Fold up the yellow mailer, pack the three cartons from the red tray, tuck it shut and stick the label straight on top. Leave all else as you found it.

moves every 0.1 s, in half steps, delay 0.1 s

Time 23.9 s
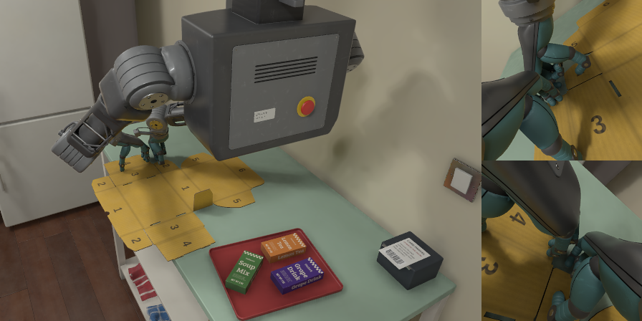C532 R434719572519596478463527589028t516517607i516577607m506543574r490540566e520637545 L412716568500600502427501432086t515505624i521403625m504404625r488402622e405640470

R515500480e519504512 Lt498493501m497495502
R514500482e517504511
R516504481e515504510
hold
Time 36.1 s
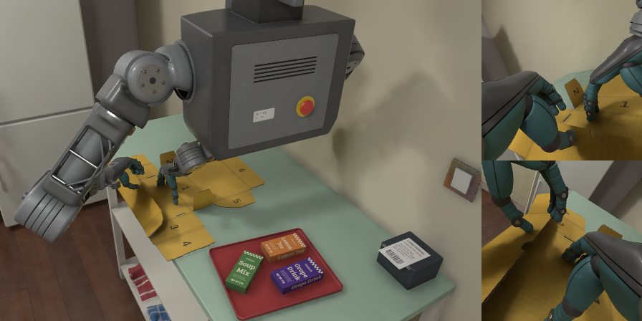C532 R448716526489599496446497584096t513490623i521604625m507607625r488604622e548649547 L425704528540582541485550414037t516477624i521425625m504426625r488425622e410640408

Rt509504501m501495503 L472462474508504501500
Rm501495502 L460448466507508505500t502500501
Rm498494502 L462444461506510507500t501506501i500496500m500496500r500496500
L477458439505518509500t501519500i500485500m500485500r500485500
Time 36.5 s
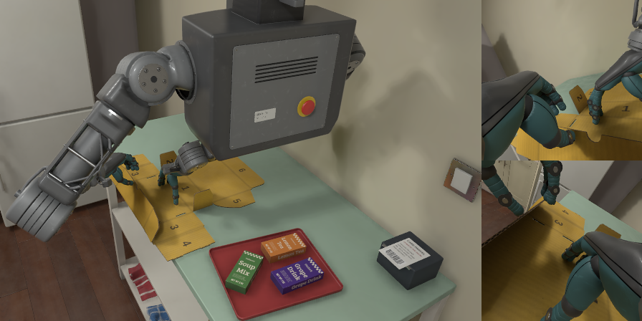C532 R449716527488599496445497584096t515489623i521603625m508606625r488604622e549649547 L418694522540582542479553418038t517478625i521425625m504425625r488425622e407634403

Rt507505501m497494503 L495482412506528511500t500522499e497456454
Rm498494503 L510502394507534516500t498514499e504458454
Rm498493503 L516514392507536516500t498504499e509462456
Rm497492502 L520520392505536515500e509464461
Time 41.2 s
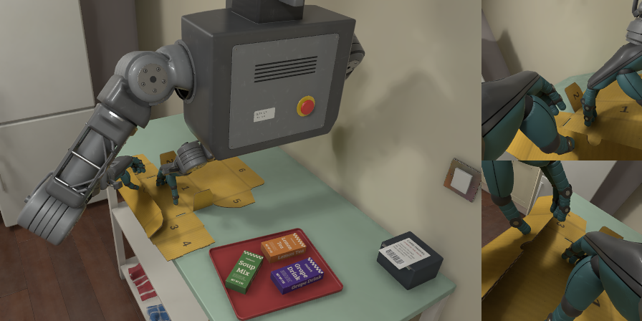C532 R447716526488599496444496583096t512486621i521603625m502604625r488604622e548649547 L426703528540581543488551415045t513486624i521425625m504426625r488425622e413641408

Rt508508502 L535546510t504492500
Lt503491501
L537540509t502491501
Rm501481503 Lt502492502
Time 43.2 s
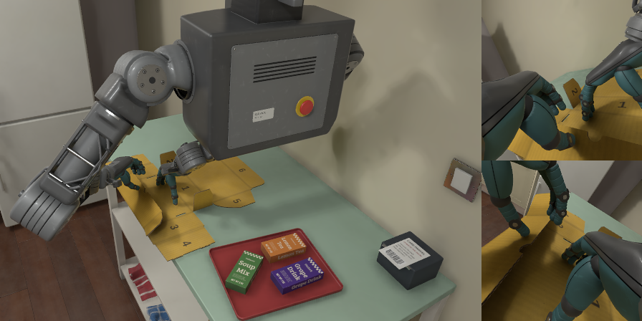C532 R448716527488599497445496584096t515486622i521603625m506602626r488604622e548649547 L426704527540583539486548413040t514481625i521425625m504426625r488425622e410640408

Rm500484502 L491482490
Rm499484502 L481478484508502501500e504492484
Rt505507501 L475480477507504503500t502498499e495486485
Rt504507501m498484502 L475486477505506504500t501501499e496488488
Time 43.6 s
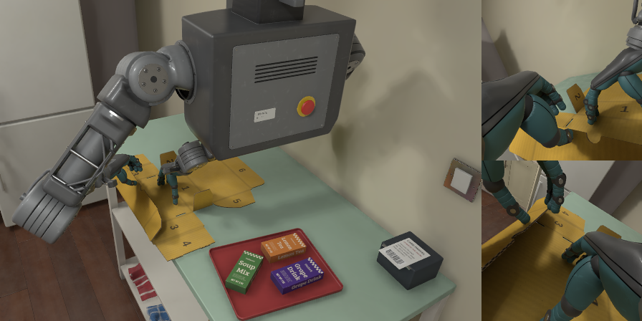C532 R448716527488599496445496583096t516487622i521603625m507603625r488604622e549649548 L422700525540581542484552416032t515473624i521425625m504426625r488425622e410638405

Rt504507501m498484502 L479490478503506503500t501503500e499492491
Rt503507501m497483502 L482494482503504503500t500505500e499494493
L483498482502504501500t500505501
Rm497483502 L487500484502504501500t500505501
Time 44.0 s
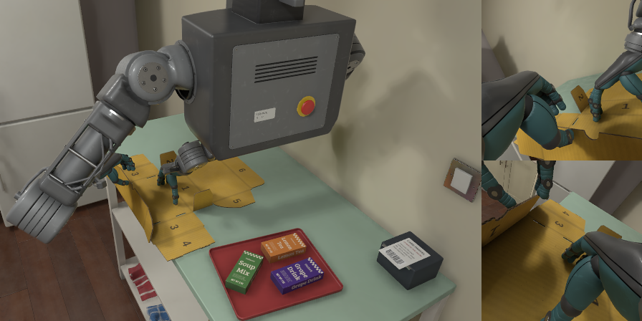C532 R448716527488599496445496583096t515487622i521603625m506604625r488604622e549649548 L418698522540581543480553418036t515477624i521425625m504426625r488425622e410637403

Rm497483502 L486500486t500505501
Rt503508502m497483502 L488502487501502503500
Rm497483502 L488502487501502503500
Rt504508502m497483502 L488502487501504503500
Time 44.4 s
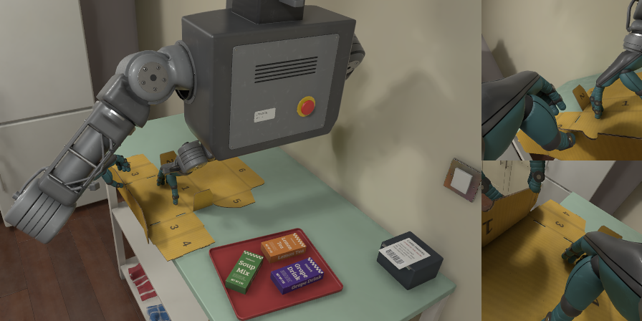C532 R448716527487599496445496583096t515487622i521603625m505603625r488604622e548649548 L414697520539581543477554419041t515481625i521425625m504426625r488425622e410636403

Rm497483502 L487500484t500500499
L482488482502504501500
Rm497483502 L482478471501506503500t500506500i500494500m500494500r500494500
L494482450501514507500t500515500i500486500m500485500r500485500
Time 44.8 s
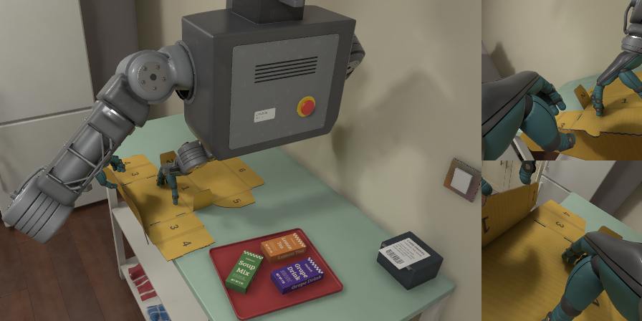C532 R448716527487599496445496583096t515487622i521603625m505603625r488604622e548649548 L410695517540581543474555420042t515482624i521424625m504425625r488424622e409634401

L514498424503522510500r500486500e499466465
Rm497483502 L528510405504530512500e506464459
L532516399505534515500e506464459
L536518396505534515500e508464460
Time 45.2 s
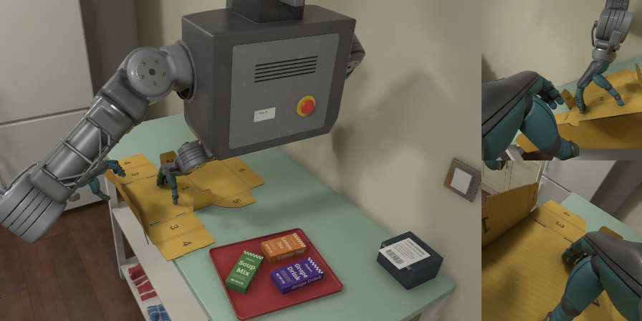C532 R448716527487599496444496583096t514487622i521603625m504603625r488604622e548649547 L414695499540584537454553429069t515495624i521411625m504411625r488410622e410627393

L538518397505534515500e509462463
L536518396503536514500e507462466
L536518396503536514500e508462469
L535516398503534514500e508460469
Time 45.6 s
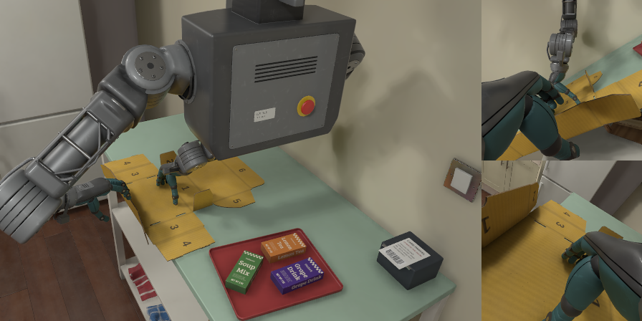C532 R448716527487599496444496583096t514487622i521603625m504603625r488604622e548649548 L422699475539587530431549447070t515496624i521411625m504411625r488410622e412619385

L536516400503532514500e509462471
L531514418502528512500e507468477
L524510436503522510500e507476483
Rt504507501 L512506464500512504500
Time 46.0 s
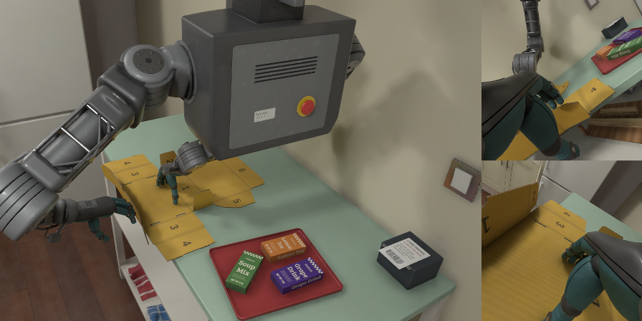C532 R448716527487599496444496583096t514487622i521603625m504604625r488604622e548649548 L426701461537589526419544461070t515496624i521411625m504411625r488410622e414612380

Rt504508502
L503502497
Rt504507502
hold
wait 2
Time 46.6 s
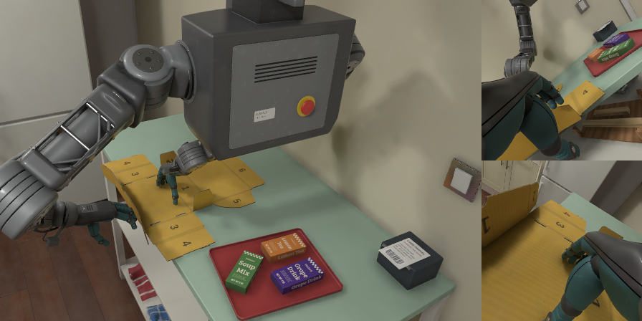C532 R447716527487599496444496583096t514487622i521603625m504603625r488604622e548649547 L427701459537590525419544462070t515496624i521411625m504411625r488410622e414611380

hold
Rm498483503
L506504496
L513520494
L520540493
L517564494500500500500
L512578496
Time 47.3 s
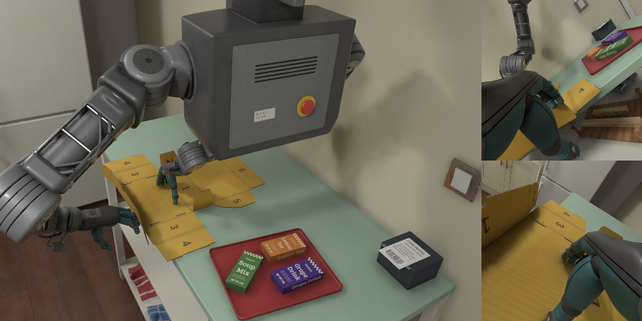C532 R448716527487599496444496583096t514487622i521603625m504604625r488604622e548649547 L429708459537590525419544462070t515496624i521411625m504411625r488410622e415616381

L516566502e505546524
L527542507
L534518507
L538504507
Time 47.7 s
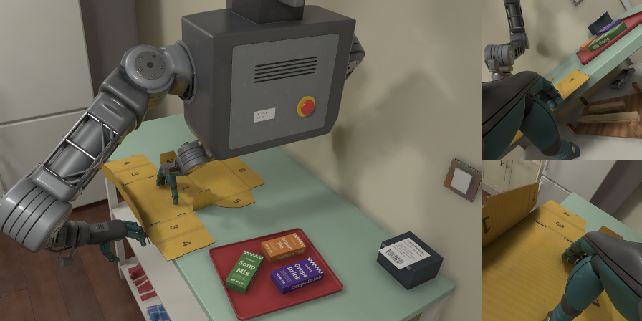C532 R448716527487599496445496583096t514487622i521603625m504604625r488604622e548649547 L433718461537590525418544462070t515496624i521411625m504411625r488410622e417623384

L534498507502498501500
L529496508506498502500
L527498509509496504500
L528498511509496506500
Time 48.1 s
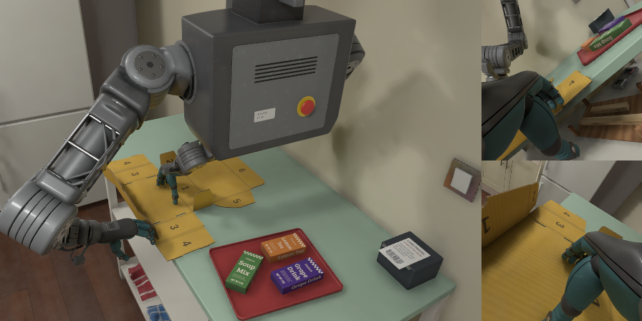C532 R448716527487599496445496583096t514487622i521603625m504603625r488604622e548649547 L439717463535589529418544463070t515496624i521411625m504411625r488411622e420624383

Rm498483502 L526496515507494509500
L524490521507494516500t500493500i500506500m500505500r500504500
L524484527500496522500
L521476532489500526500t500493500i500506500m500505500r500504500e462468502
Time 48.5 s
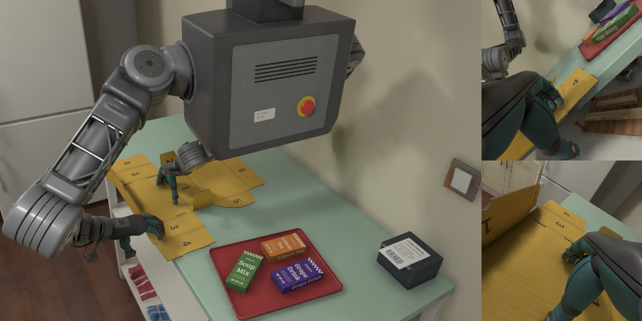C532 R448716527487599496445496583096t514487622i521603625m504604625r488604622e548649547 L443716468524591533416536461061t515491624i521416625m504414625r488415622e422622380

L515472536484502528500t500494500i500506500m500505500r500505500e441464513
L513470538484500528500i500506500m500505500r500505500e434470525
L510472539485500526500t500496500m500505500r499505500
L505474536484500524500t500496500i500504500m500505500r499505500
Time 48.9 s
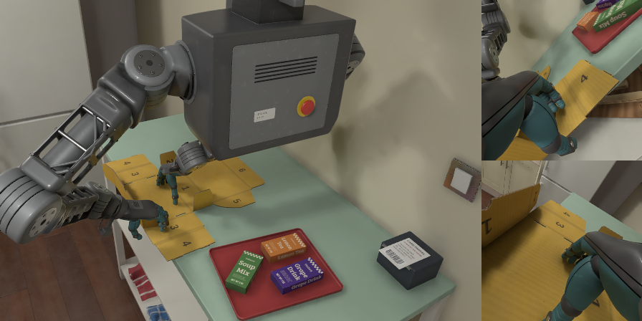C532 R448716527487599496445496583096t514487622i521603625m504603625r488604622e548649548 L445710476505597522410514459050t515486624i521422625m504420625r488421622e410616385

L498474538480500522500t500496500i500505500m500505500r499505500
L494478536475500520500t500496500m500505500r500506500
L486484533474498511500t500496500i500504500m500505500r500506500
L484492528478498500500t500496500i500504500m500505500r500506500
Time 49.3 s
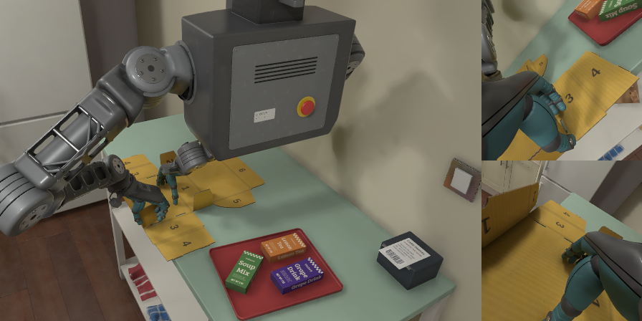C532 R448716527487599496445496583096t514487622i521603625m504603625r488604622e548649548 L441705484492600505409494458039t515481624i521428625m504427625r488430622e406622392

L482498523485498494500t500496500m500505500r500506500
L483500521490500494500t499500500i500504500m500505500r500501500
L484502517493500495500t497502500i500504500m500505500
Rm497483501 L482502517m500505500
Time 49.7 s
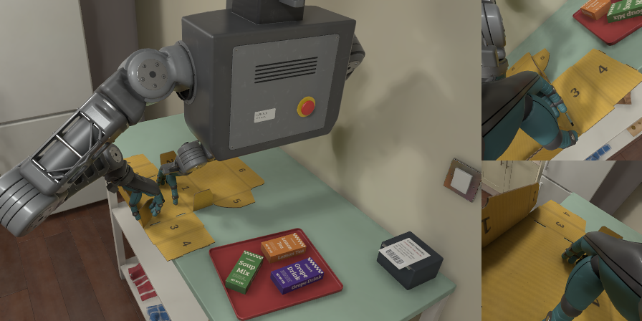C532 R448716527487599496444496583096t514487622i521603625m504603625r488604622e548649548 L438705488495600498409494458033t517480624i520432625m504432625r488432622e405627398

L486504507i501504500m500505500
L488504504i501504500m500505500
L490504503m500505500
Rm498483502 L493504501i500504500m500505500
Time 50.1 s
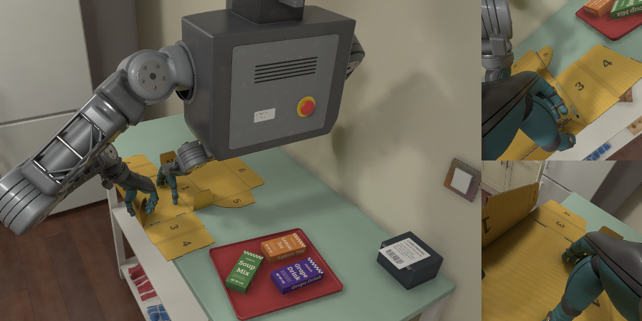C532 R447716527488599496444497583096t514487622i521603625m504604625r488604622e548649548 L435706490495600498409495458029t516481624i521436625m504438625r488431622e404628400

L494504500i500504500m500505500
L492504499m500499500
L492506499i500504500
Rm498483503 L493506497i500504500
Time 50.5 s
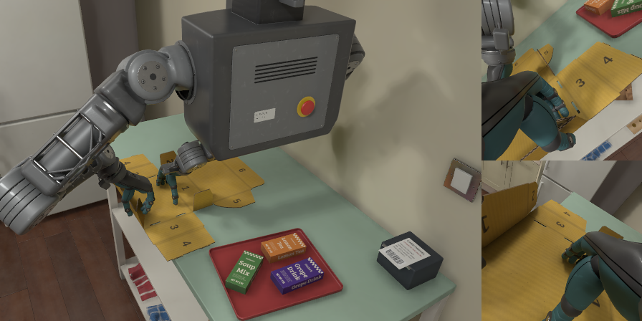C532 R447716527488599496444497583096t514487622i521603625m504604625r488604622e548649548 L433706490495600498409495458026t516481624i521441625m504439625r488432622e404628400

L495504496i500504500
Li500504500
L500502496i500504500
Lt500493499i499502499m500501499r500501500
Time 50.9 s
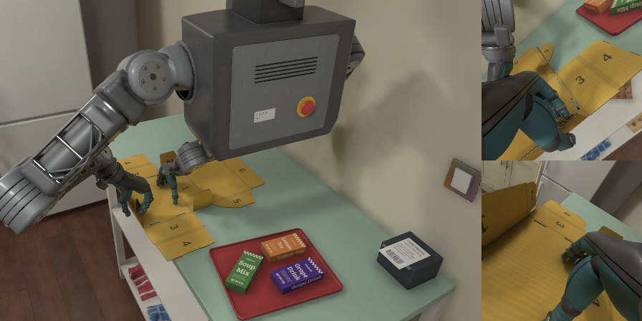C532 R448716527487599496444496583096t514487622i521603625m504604625r488604622e548649548 L432706490495600498409495458024t516481624i522445626m504439625r488432622e403628400

Lt501483497i499507497m500504498r500503499
L503502497t501479495i499508496m500505498
Lt500489498i500500499m500499500r500499500
Lt499506501i500485501m500487501r500491500
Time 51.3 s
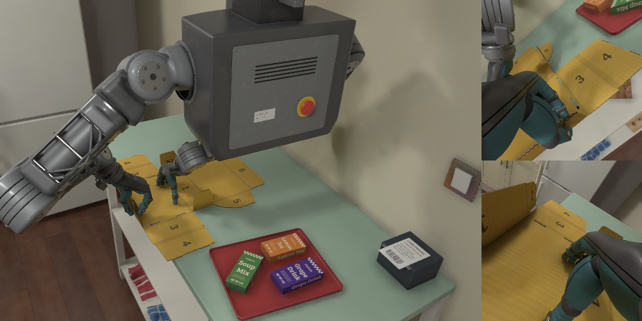C532 R448716527487599496444496583096t514487622i521603625m504604625r488604622e548649548 L431707490495600498409495458009t516467622i521446624m504441624r488433621e403628400

Lt499518503i500475502m500482502r500487500
Lt499519502i500476501m500482501r500489500
Lt500512501m500488500
Li500495499m500495500r500497500
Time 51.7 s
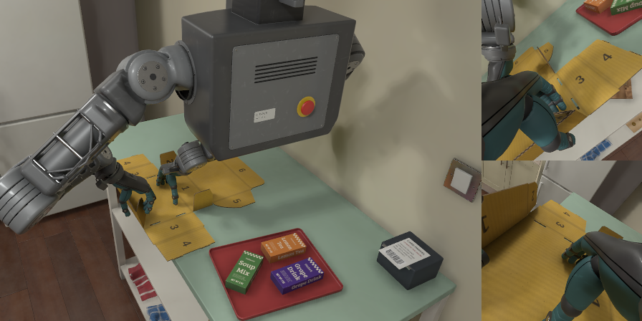C532 R448716527487599496444496583096t514487622i521603625m504604625r488604622e548649548 L432706490495600498409495458048t515485624i521421626m504422625r488421621e403628400

hold
Li500501500
hold
Lr499500500
hold
L503498497
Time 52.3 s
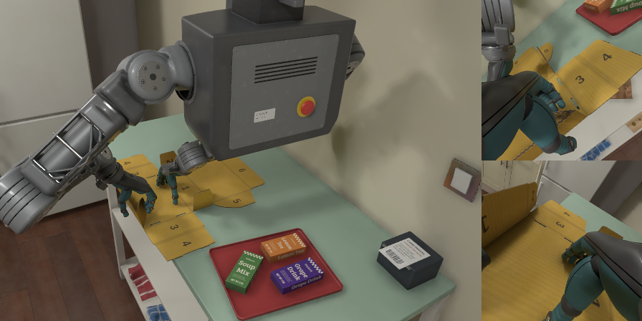C532 R448716527487599496444496583096t514487622i521603625m504604625r488604622e548649548 L432707490495600498409495458050t515486624i521421625m504421625r487419621e403628400

L505482498
Rm498482503 L506462500t500506500i500494500m500494500r500494501
L503450503500498500500t500510500i500490500m500490500r500490500
L495450511501496498500t500509500r500492500
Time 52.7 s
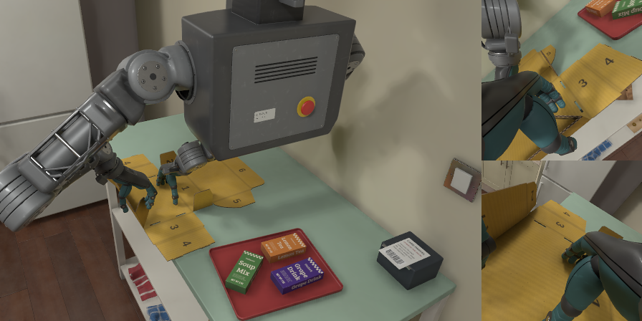C532 R448716527487599496445496583096t514487622i521603625m504603625r488604622e548649548 L432698491495600498410495458064t515492624i521414625m504414625r487412622e401625400

L469464528505490493500
L442482548508484490500
L421498561510480487500e508534529
L412506568510480485500
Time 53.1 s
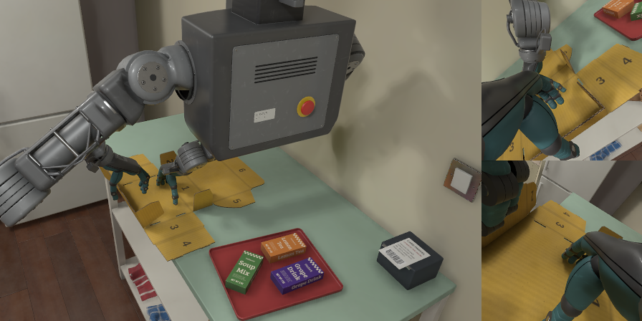C532 R448716527487599496445496583096t514487622i521603625m504603625r488604622e548649547 L421695500501600502414502449070t515496624i521411625m504411625r487410622e400627403

L409508571510478485500
L407508570512476487500
L409508569512476487500
L410510567510478487500
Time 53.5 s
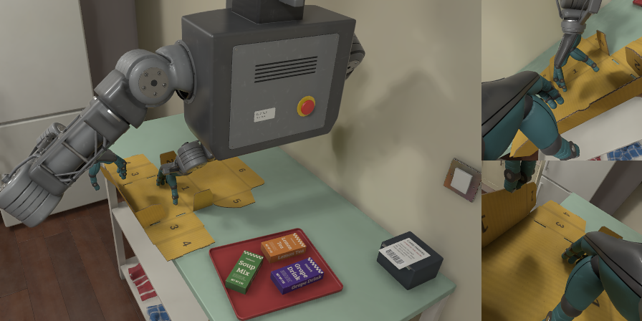C532 R448716527487599496445496583096t514487622i521603625m504603626r488604622e548649547 L400696518511599513426517435070t515496624i521411625m504411625r487410622e401635414

L409510569510478487500
Rm497483502 L415510567510478487500
L429508553509482489500
L447506539507486492500
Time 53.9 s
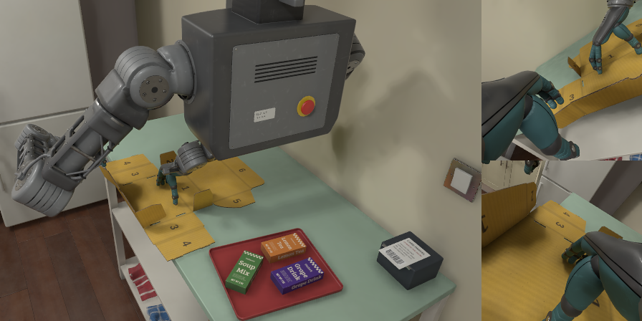C532 R447716527487599496444496583096t514487622i521603625m504603625r488604622e548649547 L383698531518596521437528427070t515496624i521411625m504411625r487410622e401641430

L473506519
Rm498483502 L493504506
hold
L504502495500498500500
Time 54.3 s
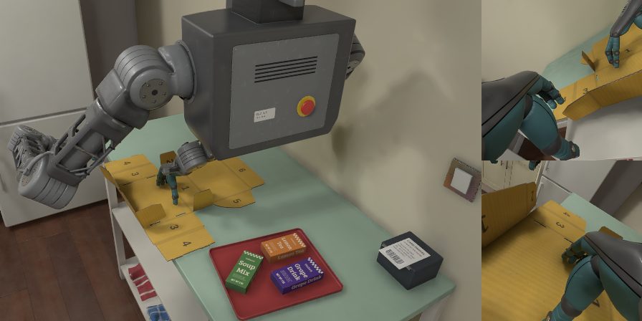C532 R447716527487599496444496583096t514487622i521603625m504603625r488604622e548649547 L381698534518596522439529426070t515496624i521411625m504411625r487410622e401642434

hold
hold
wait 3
L503504497
hold
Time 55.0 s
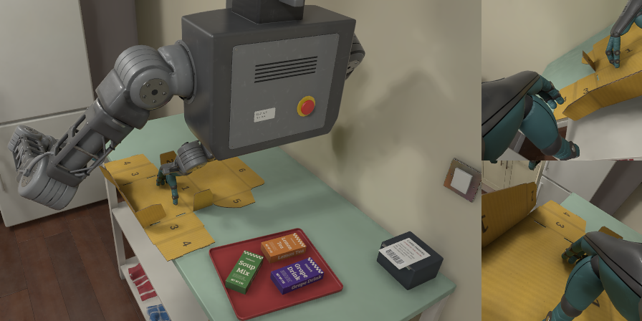C532 R447716527487599496444496583096t514487622i521603625m504603625r488604622e548649547 L381698533518596523440529426070t515496624i521411625m504411625r487410622e401642433

Rm498483501
hold
hold
L501524498500502500500
Rm498483502 L498548499
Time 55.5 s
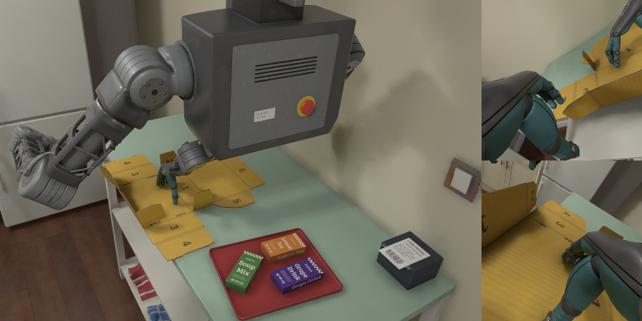C532 R447716527488599496444497583096t514487622i521603625m504603625r488604622e548649547 L380699534518596523439529426070t515496624i521411625m504411625r487410622e401642434

L498572499
L503582499
L513568505
Rm498483503 L524544516501502498500
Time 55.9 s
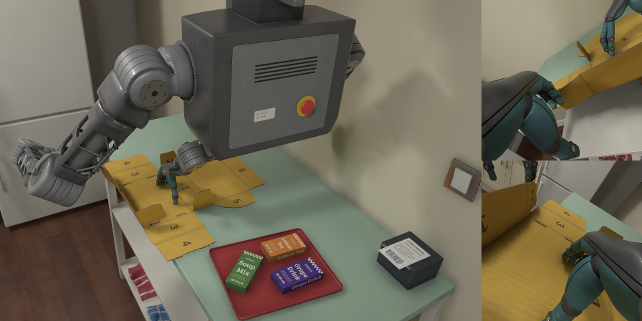C532 R448716527488599496444497583096t514487622i521603625m504603625r488604622e548649547 L381714535519596523439530427070t515496624i521411625m504411625r487410622e404645442

L524518525503508497500
L527508528507516494500
L523502524509518493500
L522504520508518490500
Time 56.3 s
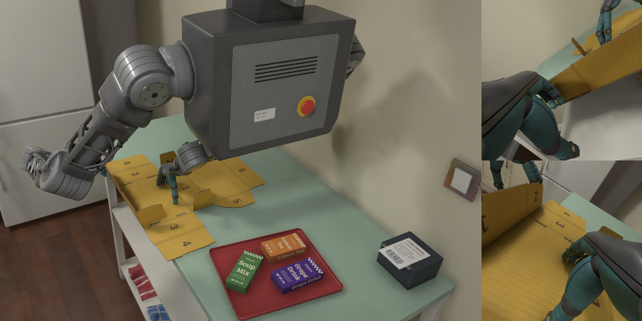C532 R448716527488599496444496583096t514487622i521603625m504603625r488604622e548649547 L385716540524594525435534432070t515496624i521411625m504411625r487410622e406646451

L519504516509520489500
L524502516508520490500
L530496512502514496500i500499500
L537492504493506506500t500494500i500505500m500505500r501505500
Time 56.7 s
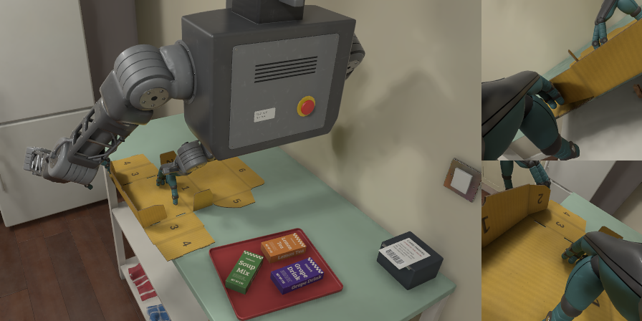C532 R448716527487599496445496583096t514487622i521603625m504603625r488604622e548649547 L389716544533590527429543444069t515496624i521412625m504411625r487410622e406644461

L541482499488502514500
L547476495483500521500i500505500m500505500r500505500
L547472491481500525500t500496500i500505500m500505500r500505500
L548474487481500525500t500496500i500505500m500505500r500505500e484494444
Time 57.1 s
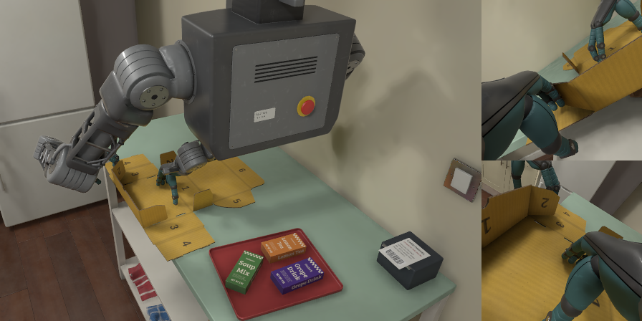C532 R448716527487599496445496583096t514487622i521603625m504604625r488604622e548649547 L396712544522596517424528442058t515490624i520418625m504416625r488415622e406646450

L544476481481500525500t500496500i501505500m500505500r500505500e482488454
L544478477479500524500t500496500i501505500m500505500r500505500
L538478475480498522500t500496500i501505500m500505500r500505500
L535482473483500521500t500496500i500505500m500505500r500505500
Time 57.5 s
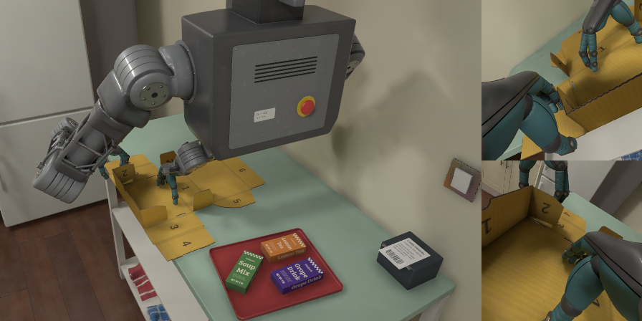C532 R448716527487599496445496583096t514487622i521603625m504603625r488604622e548649547 L405706540502600502421503439045t515485624i521426625m504423625r488422622e402644442

L525492469488500514500t500496500i500505500m500505500r500505500
L519500469t500496500i500505500m500505500r500505500
L515504469t500501500i500505500m500505500r500505500
L509504471i500501500m500505500r500505500
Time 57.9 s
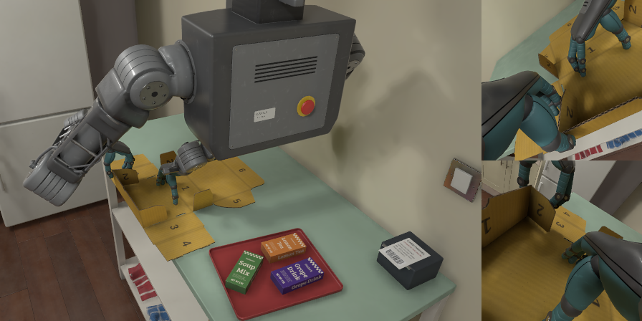C532 R448716527487599496445496583096t514487622i521603625m504603625r488604622e548649547 L408705535495600497421494439037t515482624i521431626m504428625r488428622e401642437

L507506477i500499500m500505500r500505500
L505506478t500501500m500505500r500505500
L503504482m500505500r500505500
L501506481m500505500r500505500
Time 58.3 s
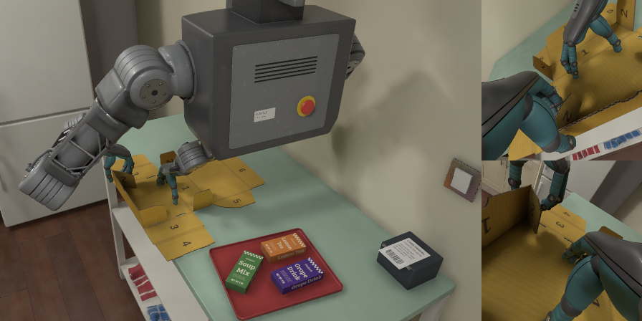C532 R448716527487599496445496583096t514487622i521603625m504604625r488604622e548649547 L409705531496600497421494439036t515484624i521431626m504435625r488434622e401642433

L502506486m500505500r500505500
L502504486m500505500r500505500
L503504488m500505500r500505500
L503506488t500496500i500501500m500501500r500502500
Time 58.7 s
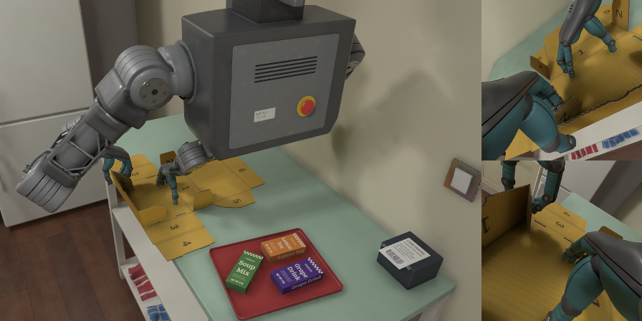C532 R448716527487599496445496583096t514487622i521603625m504603625r488604622e548649547 L408706529496600497421495439033t515484624i521431626m504441626r488441622e401641431

L502506490t501486498i500507498m500502498
L499504491t502475495i500513497m500504498
L501504492t503472492i500515496m500506497
L503504493t502483495i500509497
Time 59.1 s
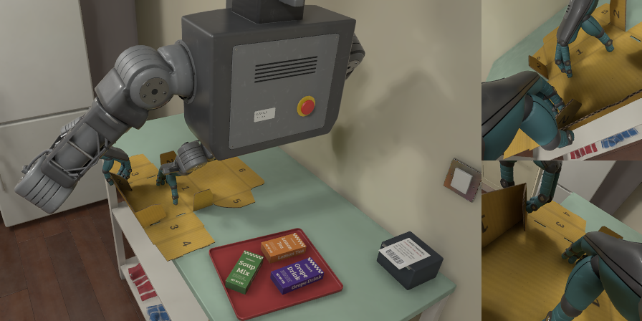C532 R448716527487599496445496583096t514487622i521603625m504604625r488604622e548649547 L408706528496600497421495439014t516469622i521439624m504443624r488441622e401641430

L504502495t501493499i500506499m500510497r500505500
Li499506499m501511497
Li499507499r500505500
L504504495501500498500t501493498i500504499m501507497r500502500
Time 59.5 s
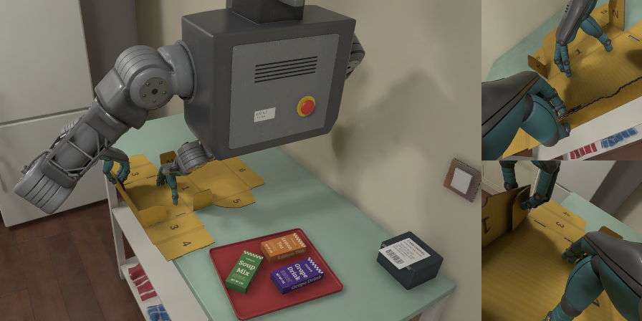C532 R448716527487599496445496583096t514487622i521603625m504603625r488604622e548649547 L408706527496600497421495439005t515466623i520445623m505446625r488446622e401641430

L504504495509500489500t500496499i501500500m500501499r500499500
L504502495517500479500t500499499i501497500m499497500r500496500
L506498496522500472500t500502499i500495500m499495500r500494500
L509494499523500470500t500504500i500493500m499494500r500493500
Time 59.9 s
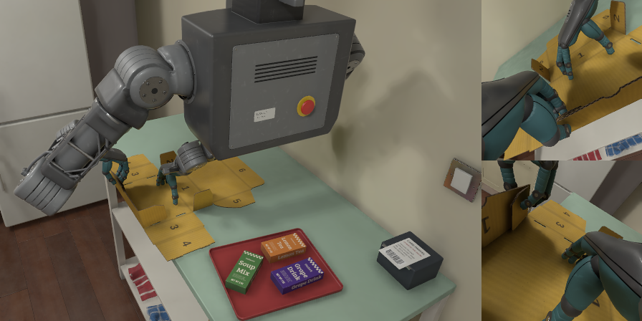C532 R448716527487599496445496583096t514487622i521603625m504604625r488604622e548649547 L408706527506600505421507439007t515466622i521444623m504444625r488444622e403642428

L510490502523500470500t500519501i500478501m499480500r500480500
L508486501523500470500t501522501i500475501m500483500
L505486498523500470500t501522500i499476500m500483500r500487500
R517538494t505505501i500502499m497485503r500502500 L502488494522500472500t500506501i500492500r500492500
